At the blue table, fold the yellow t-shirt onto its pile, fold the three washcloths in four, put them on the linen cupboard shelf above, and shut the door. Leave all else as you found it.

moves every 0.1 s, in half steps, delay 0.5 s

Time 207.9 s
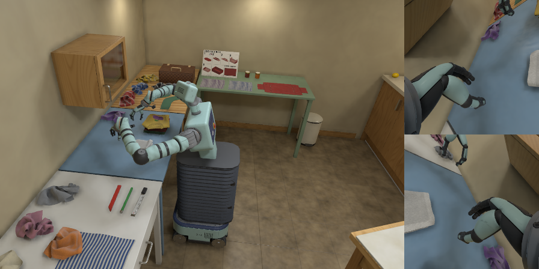C532 R391765715486599494412485456045t513511604i518568605m503568605e455735792 L369765653489599510571514431044t513489605i518432605m503433605e427743572

hold
R499498504500502500500 L501498504
R497498508500506502500 L503498510
R494498513500512502500 L506498519502498502500
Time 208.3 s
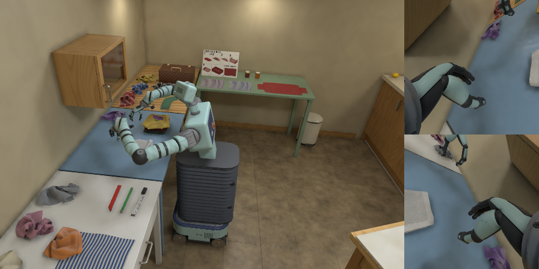C532 R390766716487599493412486456045t513511604i518568605m503568605e455736792 L368766653490599509572514431044t513489605i518432605m503433605e427743572

R491498521499518504500 L508498527503498504500
R484500526499522504500 L509498536503498504500
R480504530499526504500 L509498541503498504500
R477506533499528506500 L508500545503498504500
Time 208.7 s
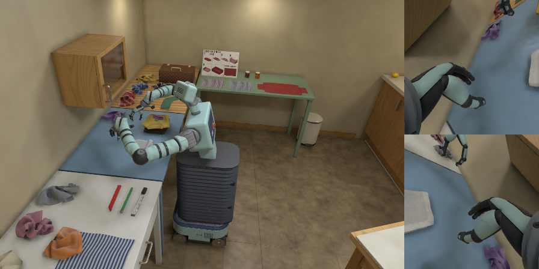C532 R390766716487599493411486456045t513511604i518568605m503568605e455736792 L368766653490599509572514431044t513489605i518432605m503433605e427743572

R475506535499528506500 L508500545504498503500
R475508535499528506500 L510498544504498503500
R473508535499528506500 L510498544503496504500
R471510535499526506500 L510500544503496504500
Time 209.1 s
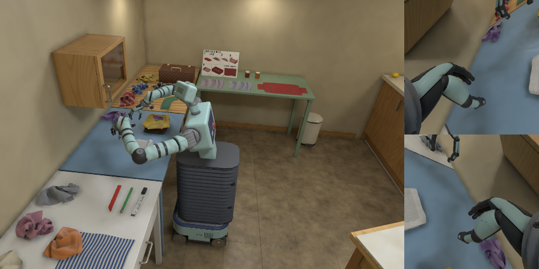C532 R387766720484599495407483468045t513511604i518568605m503568605e456736793 L369766659488599511572516433044t513489605i518432605m503433605e425744575

R471512535501526506500 L508500543503498504500
R471514535501528506500 L508500543503498504500
R469516534501528506500 L508500543503498504500
R465520536503528506500 L510500544505498505500
